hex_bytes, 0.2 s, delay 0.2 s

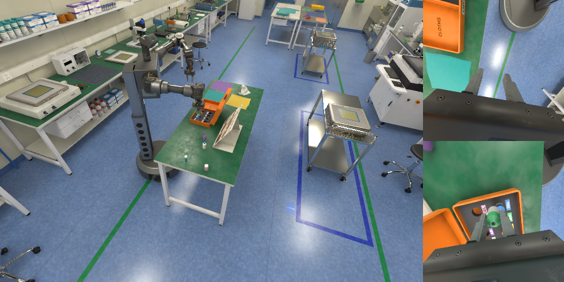R -65 1239 1686, 0 100 -1, -94 0 34, 27. L -179 1114 2104, 0 100 0, -94 0 33, 44. Base. Camera 1377, 4 69 72, 100 -5 0

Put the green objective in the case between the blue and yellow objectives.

6EE8438CE800800800CB7800800800800800800989800800800
